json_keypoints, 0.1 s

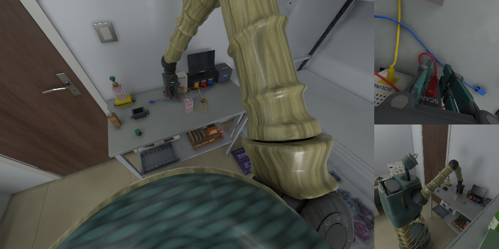R 823 -171 49, 2 0 -100, -6 100 0, 25. Base. Head -20 52. Camera 121 -26 614, 58 -21 -79, -34 -94 0
{"arm": {"points": [819.9, -170.8, 169.1, 824.1, -193.0, 49.2, 821.3, -148.2, 49.2]}, "base": [0.0, 0.0, 0.000], "head": [-0.347, 0.908]}

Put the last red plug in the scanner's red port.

{"arm": {"points": [815.5, -171.6, 169.6, 825.0, -193.6, 49.9, 822.7, -148.7, 49.8]}, "head": [-0.347, 0.907]}
